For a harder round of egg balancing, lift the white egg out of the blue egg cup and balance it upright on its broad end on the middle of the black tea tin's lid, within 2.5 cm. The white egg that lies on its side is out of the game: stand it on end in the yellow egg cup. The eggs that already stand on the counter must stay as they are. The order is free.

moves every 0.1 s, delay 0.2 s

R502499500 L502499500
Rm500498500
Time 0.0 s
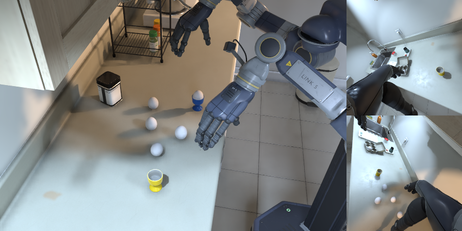C542 R517650504500600500417500445096t515488623i521606624m504606625r487607622l472604602e575649564 L529654411500600500583500555096t515512623i521394624m504394625r487393622l472396602e608634380

Ri498500500m500481499r500489501l500498501
Ri496500500m500456485r500458494l502476507
Ri495500500m502444462r502436467l506446496
Rm502457456r503448447l507438468
Ri498500500m502481468r502475456l504461454
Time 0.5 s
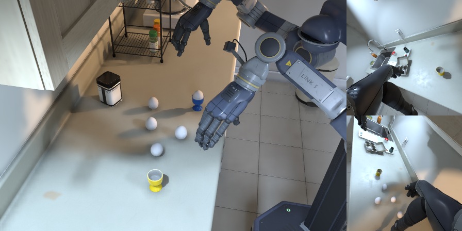C542 R517650504500600500417500445081t515488623i518606624m504563610r488564615l474579609e575649564 L529654411500600500583500555096t515512623i521394624m504394625r487393622l472396602e608634380

Rl502488462
Rm500499494
Rt500501500i499499500m500500495r500501495l501500494
R500503498499501500500t500509501i499491501
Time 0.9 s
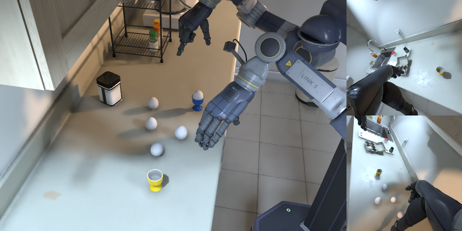C542 R517650504500600500417500445072t515488623i516605624m506544578r490539571l479539562e575649564 L529654411500600500583500555096t515512623i521394624m504394625r487393622l472396602e608634380

R497510495497503500500t500512501i500489501
R492521491495507499500t500515501i500485501
R487532487492511499500t500503501i500497501r500500499
R483539485490513498500t500514501i500486501m500500498r500500498l500500499e500530498
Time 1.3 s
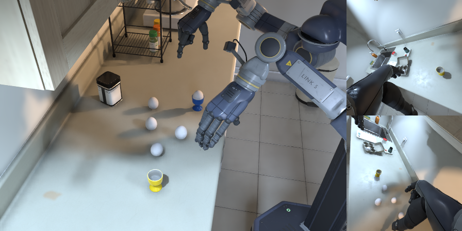C542 R515655501501600495414499449054t515500624i515593625m506544574r490540567l479539560e575654564 L530654411500600500583500555096t515512623i521394624m504394625r487393622l472396602e608634380

R482542484489514498500t500505500i500496500m501500500r500500499l500501500e501533496
R482544483488514499500t500501499i500499499e502536494
R482544482488514499500t500497499i500503499m500500501l500500501e501537491
R482544482489515498500t500513499i501485499m500500499r500500499l500500499e500535489
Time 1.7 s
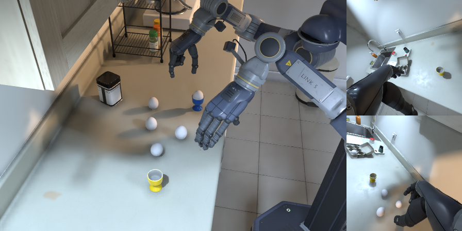C542 R506674494502598478405495469042t515507625i515586626m507544574r490540566l479539559e575668562 L529654411500600500583500555096t515512623i521394624m504394625r487393622l472396602e608634380

R482544482489515498500t500501500i500499500m499500500r500500501l500499500e501534487
R482545483488515499500t500499500e504535485
R482545483488515499500t500494500m500500501r500500501e504535483
R483544483489515499500e504534481
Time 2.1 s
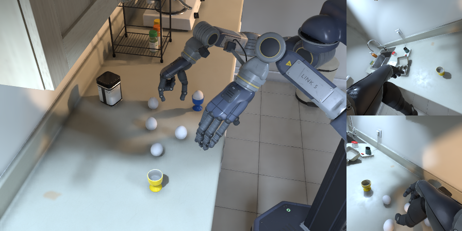C542 R497697484498591459400495495041t515508625i515585625m506544574r490540566l478539559e576683557 L529654411500600500583500555096t515512623i521394624m504394625r487393622l472396602e608634380

R484543483490514499500e504532479
R486540485491512499500e505528479
R490534487492510499500e505524482
R495525490495507499500e504517486
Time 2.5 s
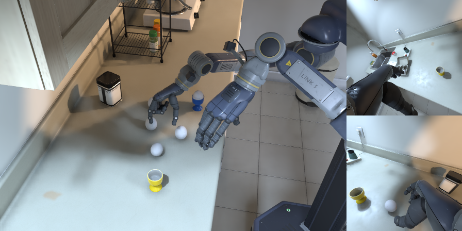C542 R490713477492585448401498513043t515507624i515587625m506544574r490540566l478539559e578697548 L529654411500600500583500555096t515512623i521394624m504394625r487393622l472396602e608634380

R499516494497504500500e503511491
R501508497
R502502499500501500500
R501499500500501500500
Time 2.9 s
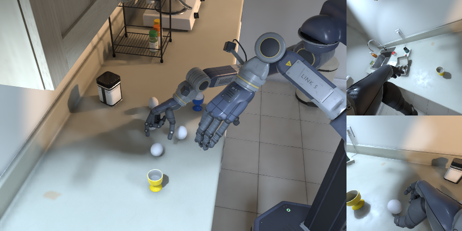C542 R488721473489582444402500519043t515507624i515587625m506544574r490540566l478539559e580703544 L529654411500600500583500555096t515512623i521394624m504394625r487393622l472396602e608634380

hold
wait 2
R502498500
R503497500
hold
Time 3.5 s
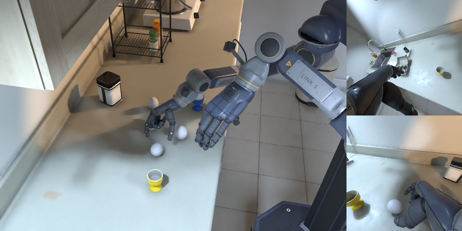C542 R488721474489582444402500520043t515507624i515587625m506544574r490540566l478539559e580703544 L529654411500600500583500555096t515512623i521394624m504394625r487393622l472396602e608634380

hold
R501500499t500502500i500499500
R501503497t500505500i500496500
R501507494t500518499i501483499m500500498r500500498l501501498
R500511492t500505500i500495500m500500499r500500499l501500500
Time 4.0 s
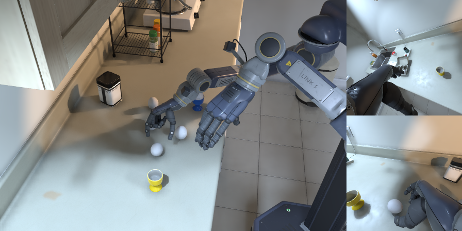C542 R488721473488582444402500520042t515508624i515586625m506544574r490540566l478539559e580703544 L529654411500600500583500555096t515512623i521394624m504394625r487393622l472396602e608634380

R499514490t501517498i502483498m500500498r500500498l501501499
R499514490t500492500i500507500m500500501r500500501l500500501
R499511491
R500508494i499512501
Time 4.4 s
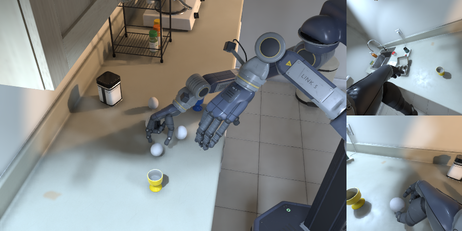C542 R488727470489582444402500520021t515522624i516572625m506544573r490540565l479539558e580705540 L529654411500600500583500555096t515512623i521394624m504394625r487393622l472396602e608634380

R501505496i499505500
Ri500501500
hold
R501499500
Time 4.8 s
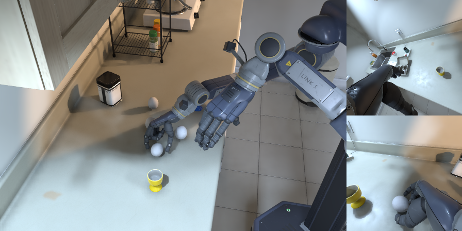C542 R487730467489582444402500520037t515511624i515583625m506544574r490540566l479539559e580706539 L529654411500600500583500555096t515512623i521394624m504394625r487393622l472396602e608634380

hold
Rt500502500i500498500
Rt500506500i500495500
hold
Ri500495500
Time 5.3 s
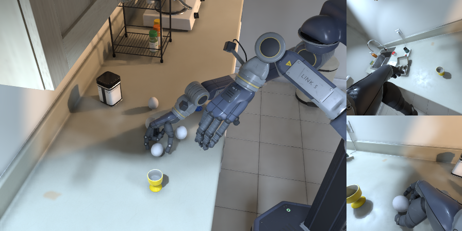C542 R487730467489582444402500520034t515513624i515581625m506544574r490540566l479539559e580706539 L529654411500600500583500555096t515512623i521394624m504394625r487393622l472396602e608634380

Rt500503500i500495500
Rt500503500
Rt500504500i500496500
Rt500504500i500496500
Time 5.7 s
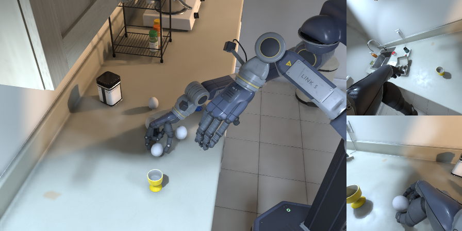C542 R487730467488582444402500520027t515518624i515575625m506544574r490540566l479539559e580706539 L529654411500600500583500555096t515512623i521394624m504394625r487393622l472396602e608634380

Rt500501500i500499500
Rt500504499i500495499m500500499r500500499l500500499
Rt501509499i501491499m500500497r500500497l501500497
Ri501490498
Rt501510499m500500497r500500497
